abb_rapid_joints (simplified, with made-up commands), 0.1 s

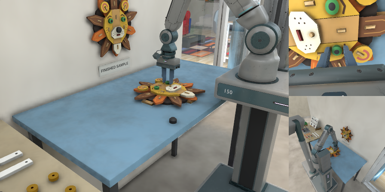R joints 84 36 0 124 -1 20 -82, 106 -407 869, 0 0 -100, -2 -100 0, 32. Torso joints 571. Base. Camera 1110 276 1302, -71 -59 -39, -64 77 -1
MoveAbsJ [83.9,35.6,0.3,124.1,-0.7,20.2,-81.9], v10, fine, tool0;
g_MoveTo 31.8;
Set_torso [570.7];
Set_base [0.0,0.0,0.0];

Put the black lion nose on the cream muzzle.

MoveAbsJ [83.9,34.6,0.4,124.2,-0.7,21.2,-81.9], v40, fine, tool0;
Set_base [0.1,0.0,0.0];
